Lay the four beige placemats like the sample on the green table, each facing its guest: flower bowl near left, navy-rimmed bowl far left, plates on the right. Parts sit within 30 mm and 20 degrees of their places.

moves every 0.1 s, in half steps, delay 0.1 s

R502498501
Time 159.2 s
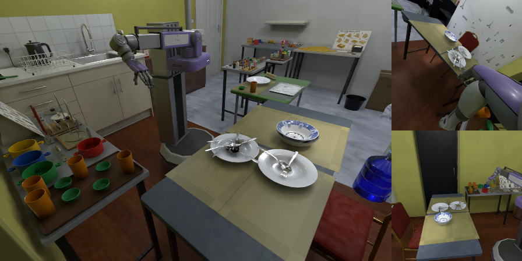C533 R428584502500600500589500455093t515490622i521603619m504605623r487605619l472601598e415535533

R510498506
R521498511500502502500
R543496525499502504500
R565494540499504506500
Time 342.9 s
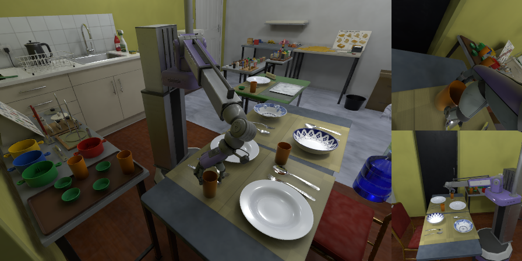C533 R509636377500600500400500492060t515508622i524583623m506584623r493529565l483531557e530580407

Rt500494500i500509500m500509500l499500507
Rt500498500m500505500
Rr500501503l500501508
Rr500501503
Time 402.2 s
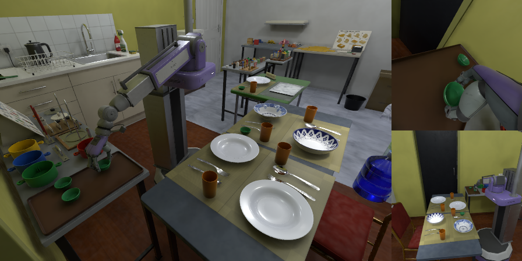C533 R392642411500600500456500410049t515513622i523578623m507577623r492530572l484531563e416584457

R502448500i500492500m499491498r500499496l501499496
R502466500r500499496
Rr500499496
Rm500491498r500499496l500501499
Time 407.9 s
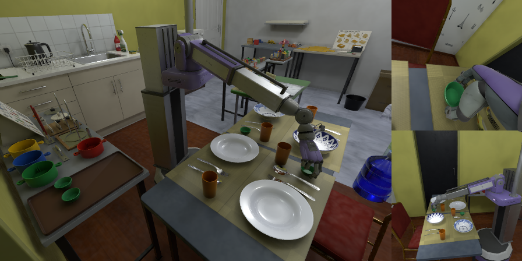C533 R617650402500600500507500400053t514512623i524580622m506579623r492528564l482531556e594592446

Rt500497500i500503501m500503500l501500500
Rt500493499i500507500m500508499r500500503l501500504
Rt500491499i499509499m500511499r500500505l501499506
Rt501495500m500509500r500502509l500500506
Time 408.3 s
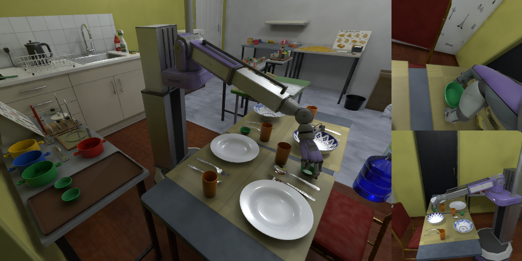C533 R617650402500600500507500400067t514505622i524587623m506586623r492528568l483531559e594592446

Ri500504500l500501509
Rr500501503
Rt500501500r500501503l500501507
Rr500501503l500501504
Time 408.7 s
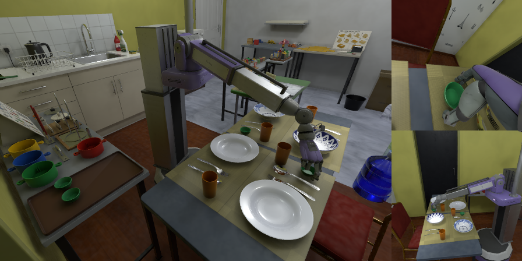C533 R617650402500600500507500400073t515503622i524591622m506591623r492530575l482531567e594592446

hold
Rl500501502
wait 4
R496498501
hold
R496498501
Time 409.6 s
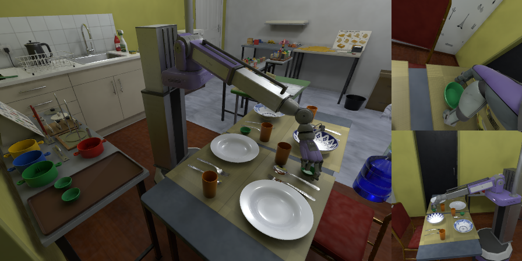C533 R617650402500600500507500400072t515504622i524591622m506591623r492531578l482532570e594592446

hold
hold
R498488500
R498476500
R494454499
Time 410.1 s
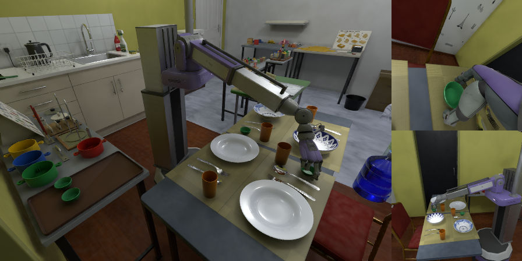C533 R617650402500600500507500400072t515504622i524591622m506591623r492531578l482532570e594592446

R485434499t500498500i500502500m500502500
R470416497
R455406494500502500500
R437410493
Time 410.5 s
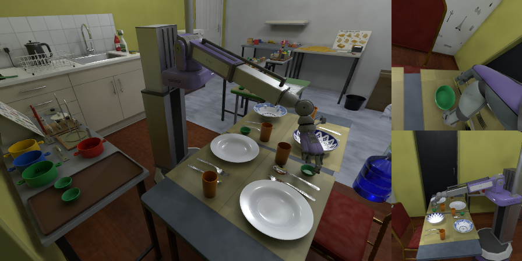C533 R613636401500600500507500400075t515503622i524593622m506593623r492531578l482532570e589578446

R420422490500504500500
R403444488
R392466485500504500500
R383484485
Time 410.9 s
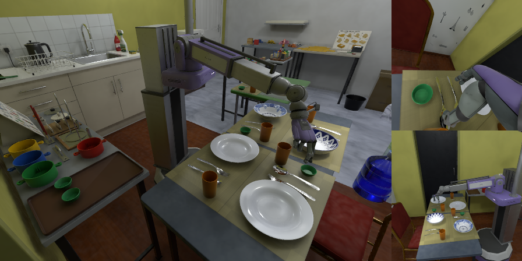C533 R600623400500600500505500400076t515502622i524593622m506593623r492531578l482532570e578569446

R377494484500504500500
R377498484500504500500
R376498482498504500500
R375500485499504502500
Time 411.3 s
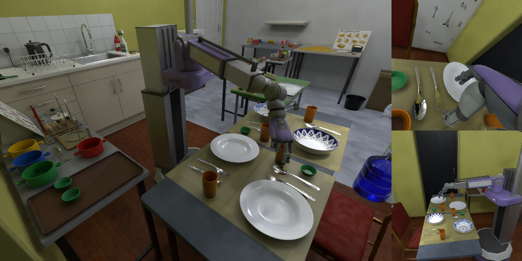C533 R573621396501600500503500400076t515502622i524593622m506593623r492531578l482532570e553567445

R377500484500504502500
R377498484500504502500
R376498482500504500500
R377498484500504500500
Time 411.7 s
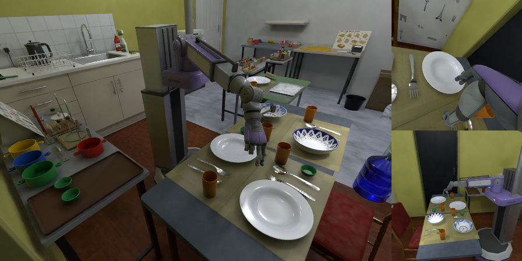C533 R552621394500600500501500400076t515502622i524593622m506593623r492531578l482532570e538567444

R377500484500504502500
R375498485499506502500
R377500484
R377500484500504500500
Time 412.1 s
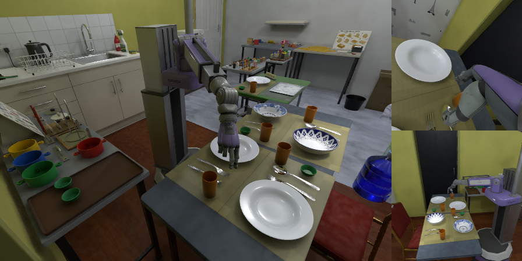C533 R524621390500600500497500400076t515502622i524593622m506593623r492531578l482532570e513566442

R377500484500504500500
R377498484500506502500
R375498485
R377498484500504502500
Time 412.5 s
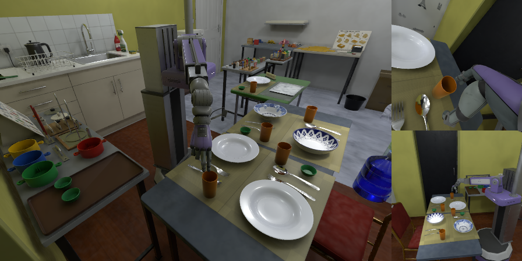C533 R503621388501600500495500400076t515502622i524593622m506593623r492531578l482532570e499566440

R379498484500504500500
R377498484498504500500
R377500484499504502500
R379500484500504502500
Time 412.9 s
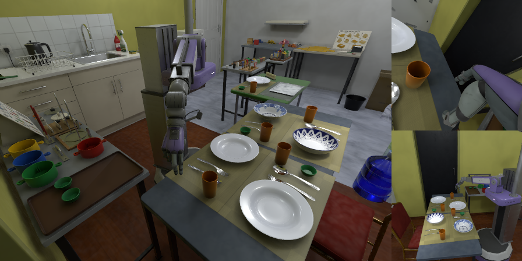C533 R476621384501600500492500400076t515502622i524593622m506593623r492531578l482532570e474567437

R377498484500506502500
R377498484
R377498484498504500500
R379498484500504500500
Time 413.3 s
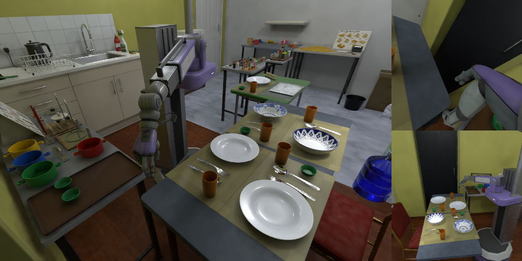C533 R451621381500600500490500401076t515502622i524593622m506593623r492531578l482532570e455567433

R377498484500504502500
R379498484500504502500
R379498484499504502500
R377498484498506500500
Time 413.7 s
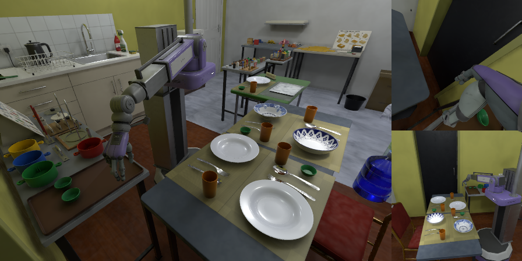C533 R427621378500600500487500401076t515502622i524593622m506593623r492531578l482532570e434567428

R379498486
R379498486500504502500
R381500485500504502500
R383508485500504502500
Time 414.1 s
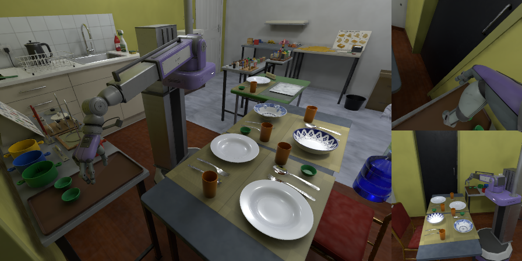C533 R403621375500600500484500401076t515502622i524593622m506593623r492531578l482532570e413567424

R390518485500504500500
R407534487499504502500
R424546491
R452542495
